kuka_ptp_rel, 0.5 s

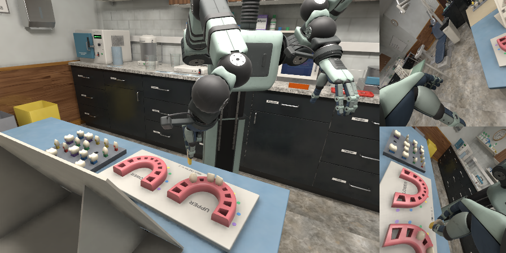R joints 121 6 5 75 51 -79 130, 453 -306 115, 0 -1 -100, -100 -3 0, 2, tips 13 29 104, 13 50 105, 6 38 53, -9 36 47. L joints 145 10 55 118 54 -2 12, 472 46 230, 0 0 -100, -100 0 0, 81, tips 13 10 103, 18 -89 104, 3 -89 105, -11 -90 102. Torso joints 755. Base. Camera 933 -408 395, -90 19 -39, 20 98 2

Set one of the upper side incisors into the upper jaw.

R: PTP_REL {A1 -6.72, A2 2.30, A3 7.38, A4 -7.00, A5 3.30, A6 -0.18, A7 8.62}
R: GRIP(0.0)
L: PTP_REL {A1 0.06, A2 0.04, A3 0.03, A4 0.13, A5 0.02, A6 0.03, A7 0.08}
